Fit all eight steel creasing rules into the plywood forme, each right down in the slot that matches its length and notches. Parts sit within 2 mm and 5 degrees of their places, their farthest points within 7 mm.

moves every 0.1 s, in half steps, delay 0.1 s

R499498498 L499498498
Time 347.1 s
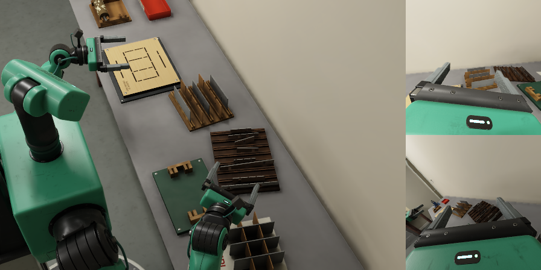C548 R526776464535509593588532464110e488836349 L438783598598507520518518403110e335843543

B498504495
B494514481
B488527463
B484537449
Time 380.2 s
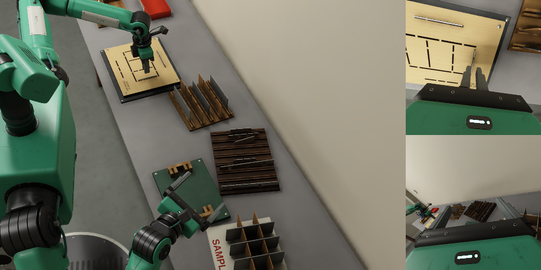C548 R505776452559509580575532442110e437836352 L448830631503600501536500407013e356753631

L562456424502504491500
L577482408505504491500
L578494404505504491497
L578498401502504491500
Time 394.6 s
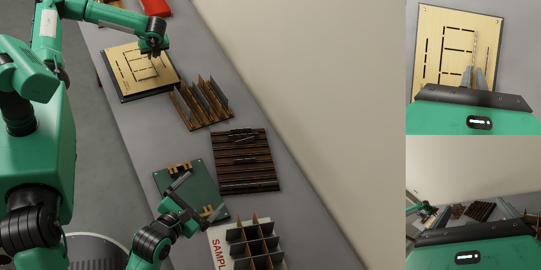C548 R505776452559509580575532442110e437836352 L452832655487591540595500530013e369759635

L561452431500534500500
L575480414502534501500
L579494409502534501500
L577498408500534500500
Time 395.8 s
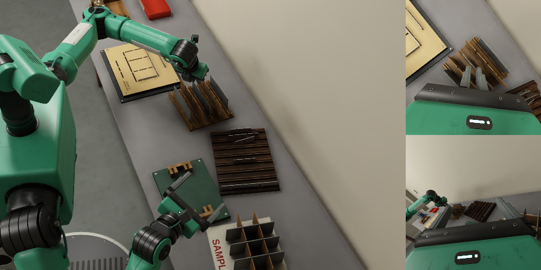C548 R505776452559509580575532442110e437836352 L499820601519590538588501453013e411778632

L577498408500534500500
L577498405501536498500
L577500405500534497500e581512455
L576498407498534499500e579508451
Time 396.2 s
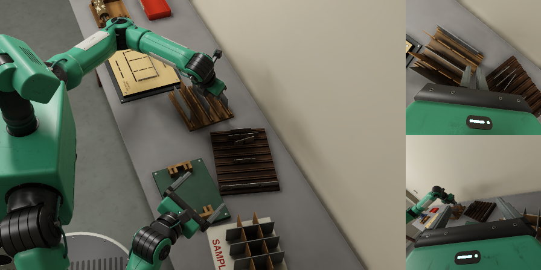C548 R505776452559509580575532442110e437836352 L517820580528590532573501431013e431783623

L576498407500534500500e578508445
L573504407500534500500e571510444
L565514417498532499500e560506448
L541536446500528497500e530514470
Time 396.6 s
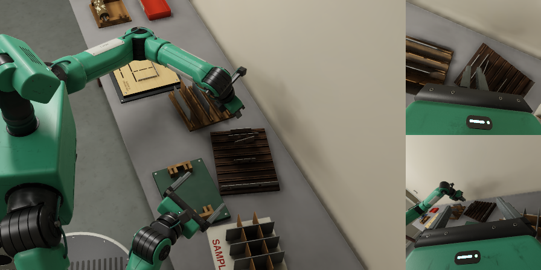C548 R505776452559509580575532442110e437836352 L534821560535591523553501415013e448785611

L516554480500522497500e503524490
L503550497498514499500
L497532503498506499500
L497514500
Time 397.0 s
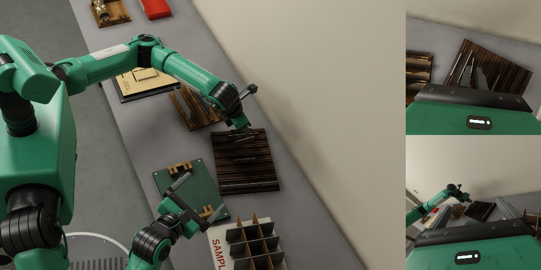C548 R505776452559509580575532442110e437836351 L540831552539591517538501407013e451788608

L496504499500502500500
hold
hold
hold
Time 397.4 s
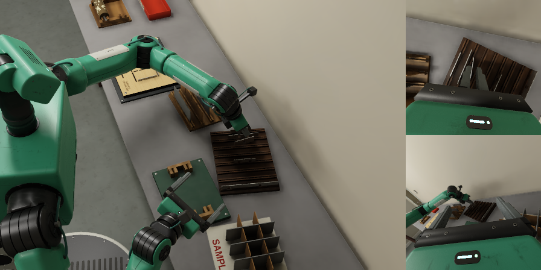C548 R505776452559509580575532442110e437836351 L540833552540590516536500407013e450789608

hold
L499498502
hold
hold
L497500500
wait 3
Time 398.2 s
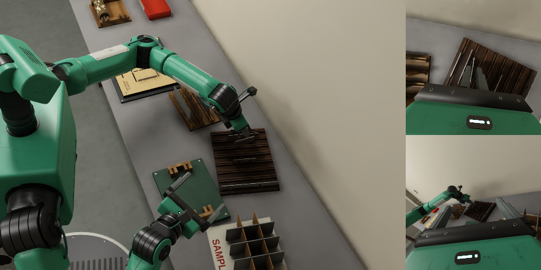C548 R505776452559509580575532442110e437836351 L540833553540590516536500407013e450789608

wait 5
L499514502
L499530502
L498532499
L498522499
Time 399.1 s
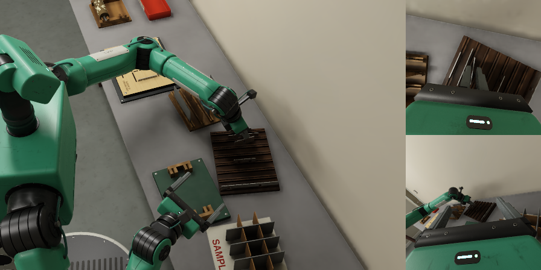C548 R505776452559509580575532442110e437836351 L540837553540591516536500407013e450791608

L497518500
L497514500
L497508500
L498502499
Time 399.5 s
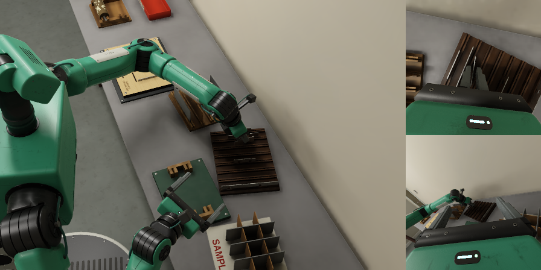C548 R505776452559509580575532442110e437836351 L540841553540590516536500407013e449793608

hold
L497498500500500500487
L499498502
hold
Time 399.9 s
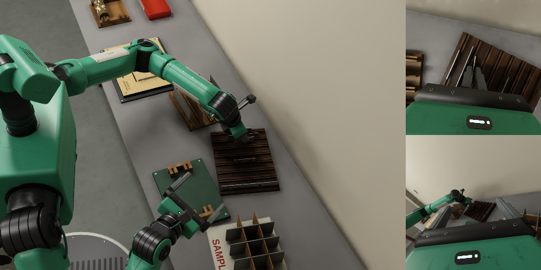C548 R505776452559509580575532442110e437836351 L540842553540591516536500407002e449793608

hold
hold
hold
L497476500
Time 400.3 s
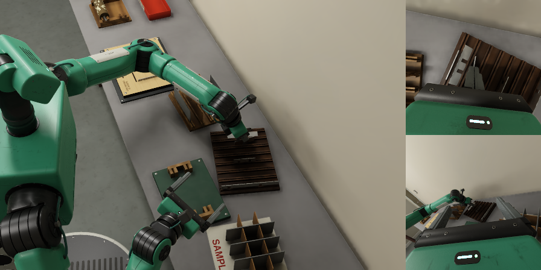C548 R505776452559509580575532442110e437836351 L540842553540591516536500407000e449793608

L497450500
L498422499
L494406501
L483400517
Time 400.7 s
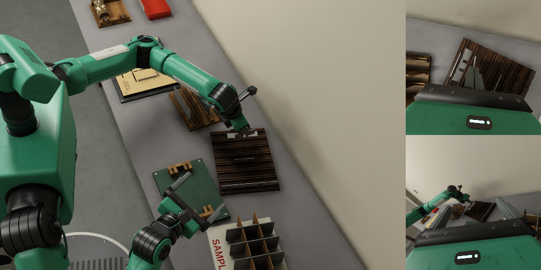C548 R505776452559509580575532442110e437836351 L540829553540590516536500407000e450790608

L465410536
L445442561
L430476580
L424496587
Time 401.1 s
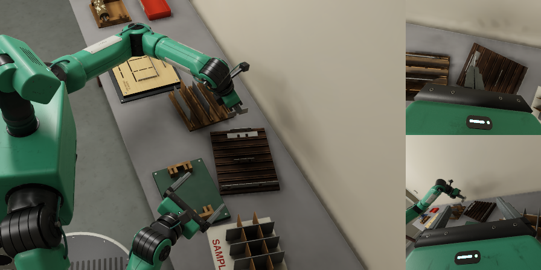C548 R505776452559509580575532442110e437836351 L531814563540590516536500407000e444782615

L424498587e401480558
L422498586
L419500586
L422498586
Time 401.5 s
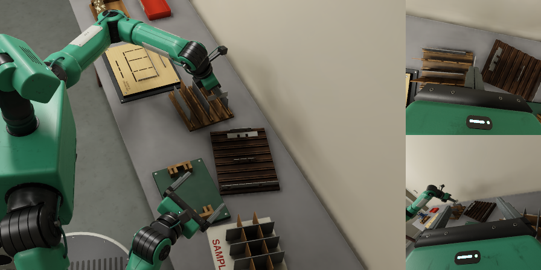C548 R505776452559509580575532442110e437836351 L514814582540590516536500407000e422778628

L424498587
L422498586
L422498586
L422496586
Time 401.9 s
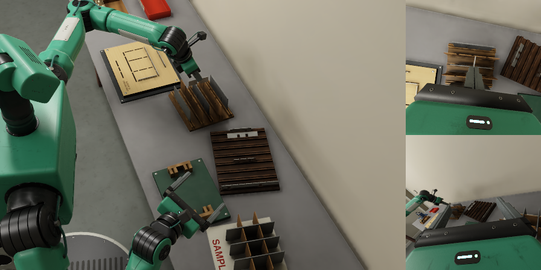C548 R505776452559509580575532442110e437836351 L497814602540591515536500407000e396771635

L422498586
L422498586
L423496585
L423496585e411466479
